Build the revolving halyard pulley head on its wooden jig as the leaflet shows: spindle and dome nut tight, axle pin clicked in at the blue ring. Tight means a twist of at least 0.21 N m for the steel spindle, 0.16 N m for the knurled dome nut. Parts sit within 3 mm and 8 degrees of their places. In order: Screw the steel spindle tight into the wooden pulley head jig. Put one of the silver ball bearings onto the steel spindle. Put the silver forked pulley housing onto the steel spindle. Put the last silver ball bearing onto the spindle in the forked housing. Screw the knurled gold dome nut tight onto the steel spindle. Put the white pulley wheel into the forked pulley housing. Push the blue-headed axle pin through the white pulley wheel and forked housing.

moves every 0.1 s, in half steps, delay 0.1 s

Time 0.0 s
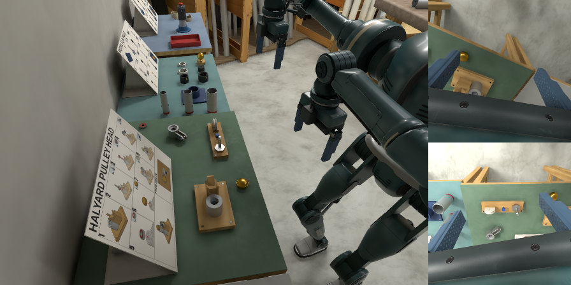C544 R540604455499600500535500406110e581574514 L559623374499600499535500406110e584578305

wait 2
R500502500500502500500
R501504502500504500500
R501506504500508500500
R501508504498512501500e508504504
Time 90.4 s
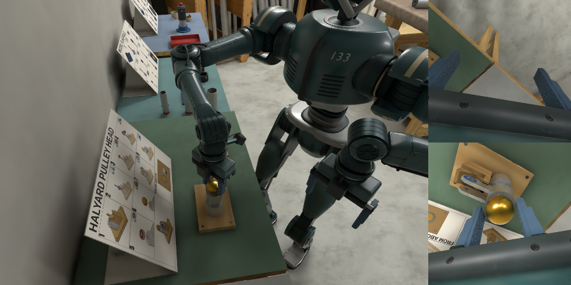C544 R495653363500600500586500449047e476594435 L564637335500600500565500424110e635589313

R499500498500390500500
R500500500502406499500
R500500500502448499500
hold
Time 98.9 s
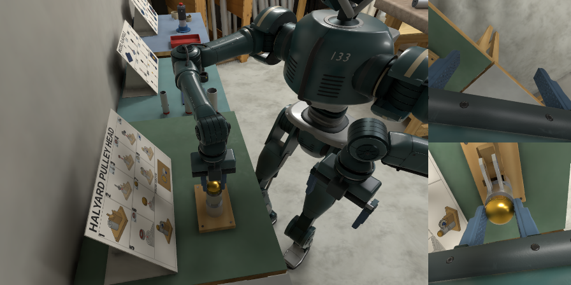C544 R495653363500600500599500512039e476594435 L564637335500600500565500424110e635589313

hold
hold
R500500500500518500500
R500500500500560500500
R500500500500596500500
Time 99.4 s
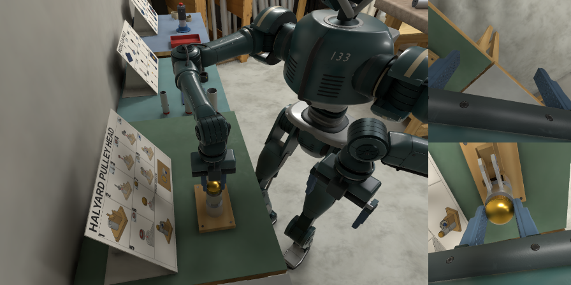C544 R495653363500600500600500500038e476594435 L564637335500600500565500424110e635589313

R500500500501610502500e500494500
R500500500501610502500
R500500500501610502500
R500500500501612502500
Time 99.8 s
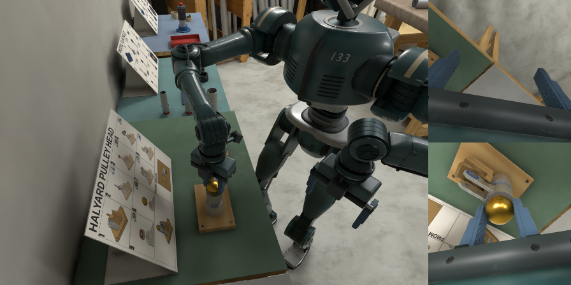C544 R495653363501600500569499428038e476594435 L564637335500600500565500424110e635590313

R500500500501612502500
R500500500501610502500
R500500500503612501500
R501500502503612501500
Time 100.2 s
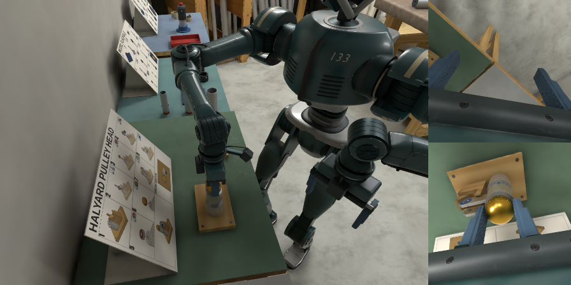C544 R495653363500600499493499400038e476594435 L564637335500600500565500424110e635590313

R501500502503610501500
R501500502503612501500
R501500502501612502500
R501500502500612500500
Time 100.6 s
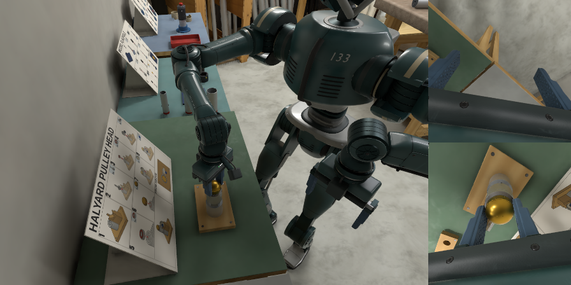C544 R495653362500600500421500438038e476595435 L564637335500600500565500424110e635590313

R501500502500612500500
R501500502500612500500
R501500502500612500500
R501500502503610501500
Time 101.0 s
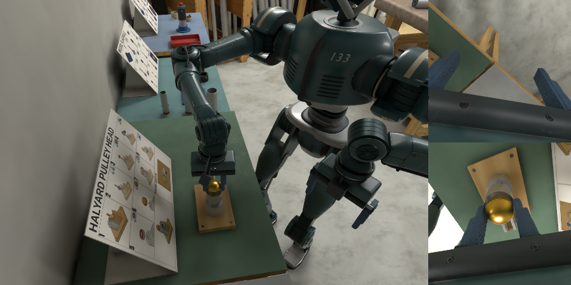C544 R495654362500600499404500527038e476595435 L564637335500600500565500424110e635590313

R501500502503610501500
R501500502501612502500e500494500
R501500502501612502500
R503500501501612502500
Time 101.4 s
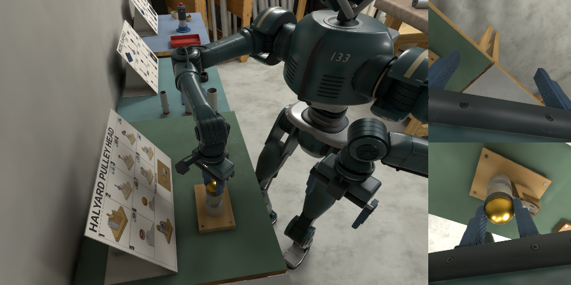C544 R495654362500600499446501584038e476595435 L564637335500600500565500424110e635589313

R503500501501612502500
R503500501503612501500
R503500501502612499500
R503500501500612500500
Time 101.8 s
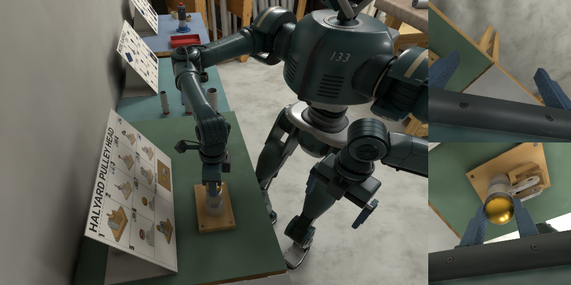C544 R495654363500600499527501596038e476595435 L564637335500600500565500424110e635589313

R503500501502610499500
R503500501502594499500
R502500499500552500500
hold
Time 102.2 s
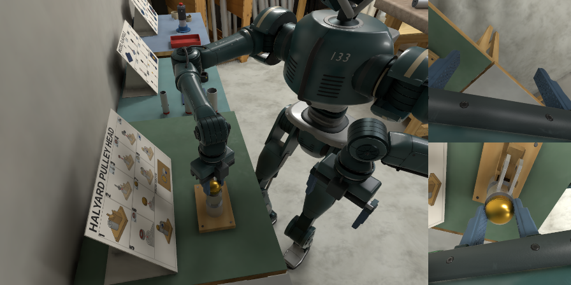C544 R495654363500600500584500554038e476596435 L564637335500600500565500424110e635589313

hold
R502500499500500500514
R502500499500500500508
hold
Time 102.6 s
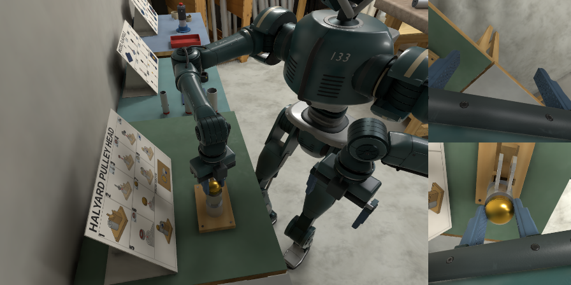C544 R495654363500600500586500552044e476596435 L564637335500600500565500424110e635589313

hold
R498500501500496500500
R498500501500464500500
R500500500502424499500
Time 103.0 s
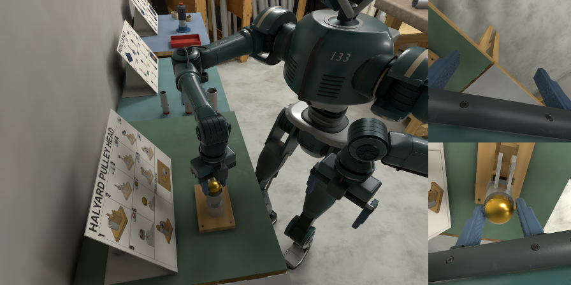C544 R495654363500600500583500556046e476596435 L564637335500600500565500424110e635589313

R500500500502400499500
R500500500499394498500
R500500500499394498500
R500500500500394500500
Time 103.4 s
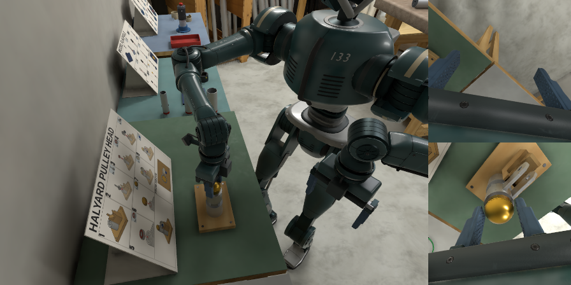C544 R495654363500600500524500597046e476596435 L564637335500600500565500424110e635589313

R500500500500394500500
R500500500499394498500
R500500500499396498500
R500500500500396500500
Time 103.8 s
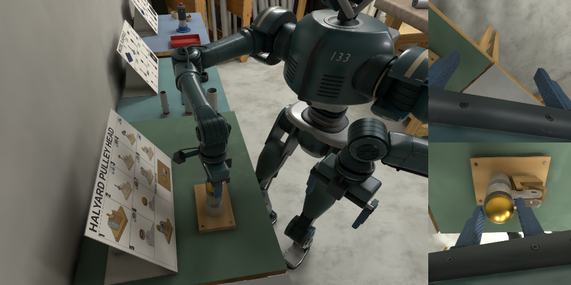C544 R495654363500600500448500585046e476595435 L564637335500600500565500424110e635589313

R500500500500394500500
R500500500499396498500
R500500500499430498500
R500500500500472500500
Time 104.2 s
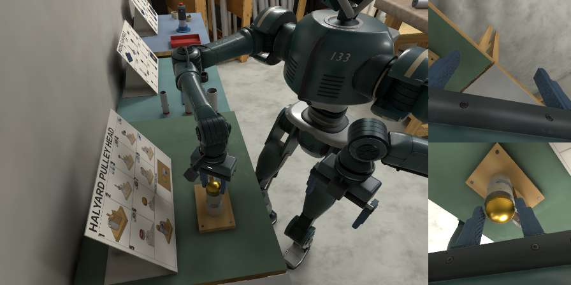C544 R495654363500600500403500523046e476595435 L564637335500600500565500424110e635589313

hold
R500500500500500500460
R500500500500500500460
R500500500500500500460
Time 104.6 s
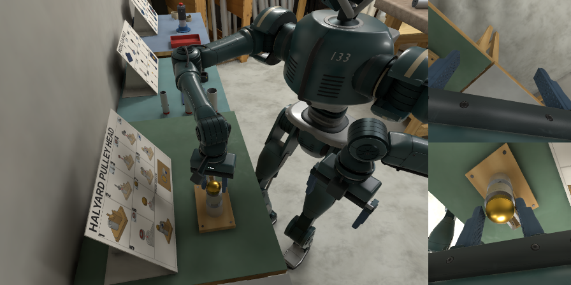C544 R495654363500600500402500521041e476595435 L564637335500600500565500424110e635589313

R500500500500500500490
R500500500500504500490
R500500500500536500490
R500500500500574500500
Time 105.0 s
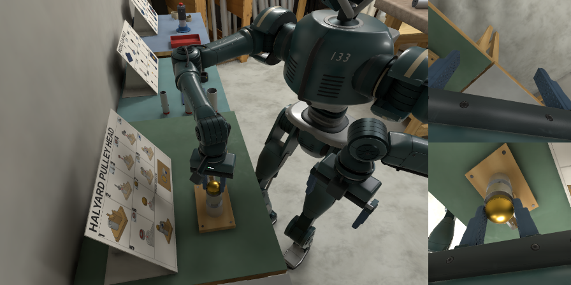C544 R495654363500600500403500525038e476595435 L564637335500600500565500424110e635589313

R500500500500596500500
R500500500501602502500
R500500500501602502500
R500500500501602502500e500494500
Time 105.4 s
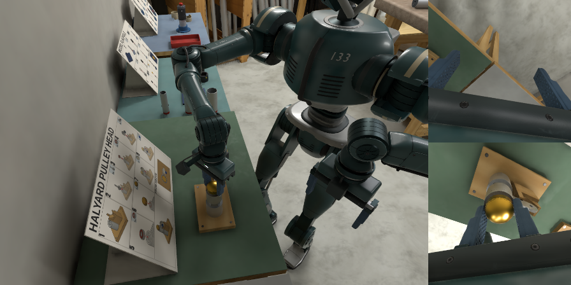C544 R495654363500600500451500587038e476596435 L564637335500600500565500424110e635589313

R500500500501602502500
R500500500501602502500
R500500500501592502500
R501500502501578502500
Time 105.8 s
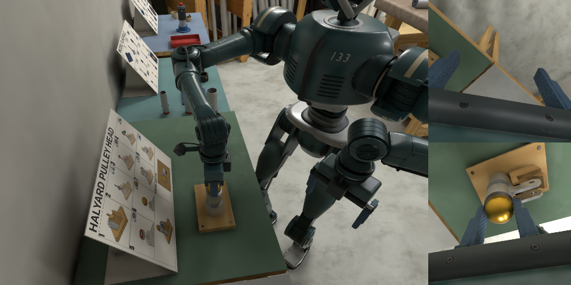C544 R495654363500600499514501599038e476595435 L564637335500600500565500424110e635590313

R501500502502562499500
R501500502502546499500
R499500503500528500500
R501500502500512500500
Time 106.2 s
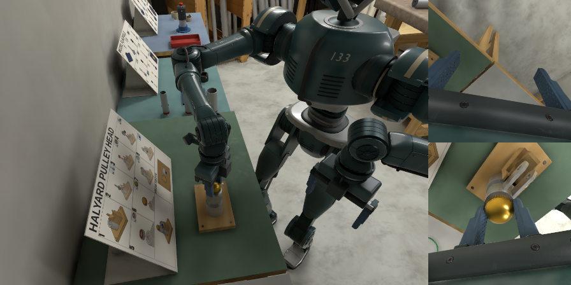C544 R495654363500600500552500586039e476596435 L564637335500600500565500424110e635590313

hold
hold
R501500502502502499514
R501500502502502499509
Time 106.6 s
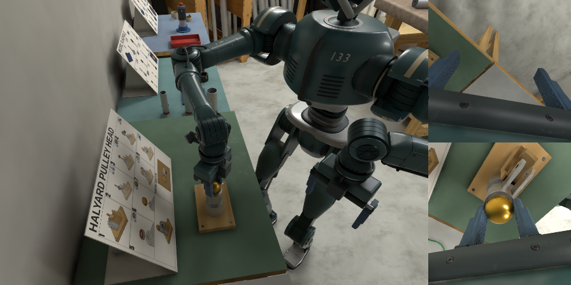C544 R495654363500600499554501584038e476596435 L564637335500600500565500424110e635590313

hold
hold
R500492500
R500472500
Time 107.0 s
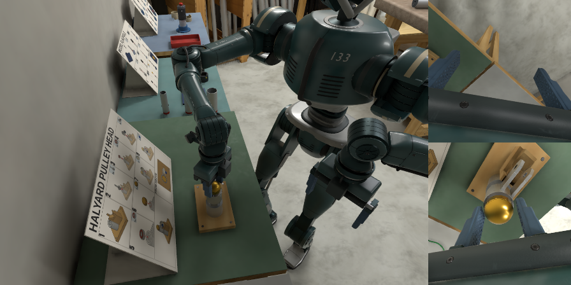C544 R495654363500600500554500584047e476595435 L564637335500600500565500424110e635590313

R500454500
R499448498
R500458500
R500476500
